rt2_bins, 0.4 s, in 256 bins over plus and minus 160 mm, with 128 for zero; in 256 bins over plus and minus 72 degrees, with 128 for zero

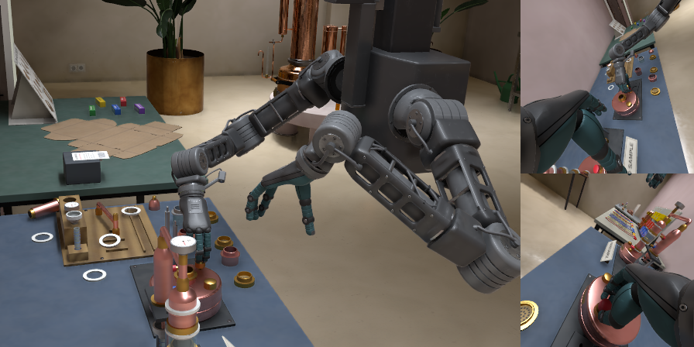R 468 -17 110, 0 0 -100, 12 99 0, 18, tips 15 30 124, 24 63 125, 6 64 125, -10 41 58. L 390 300 332, 0 0 -100, -58 82 0, 96, tips 15 12 123, 21 -106 124, 4 -106 125, -13 -107 122. Base. Camera 839 1359 851, -33 -88 -35, -94 33 5

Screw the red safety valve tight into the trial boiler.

0 128 128 127 128 128 66 247 128 130 127 128 127 128 128 128 128 128 129 127 128 128 128 128 128 128 0 128 128 128 128 128 128 128 128 128 128 128 128 128 128 128
